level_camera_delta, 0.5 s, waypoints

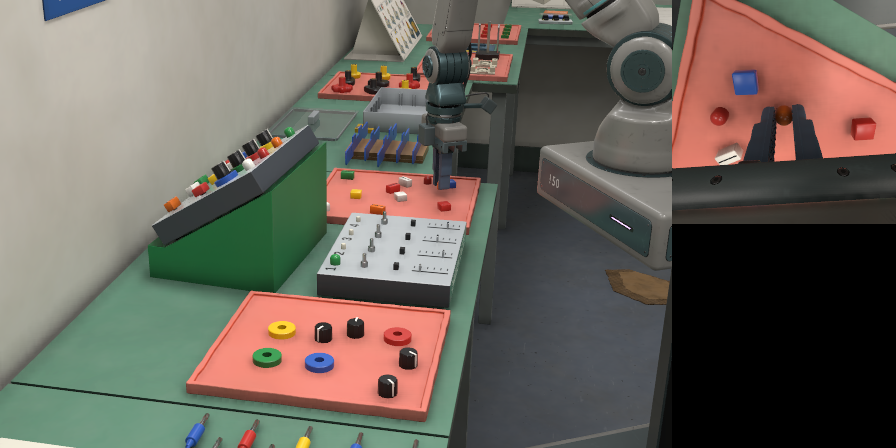R 201 602 1728, 0 100 0, 30 0 -95, 15. Base. Camera 1420, 0 37 93, 100 0 0

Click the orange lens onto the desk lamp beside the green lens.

R450454411500512499486 B500500500
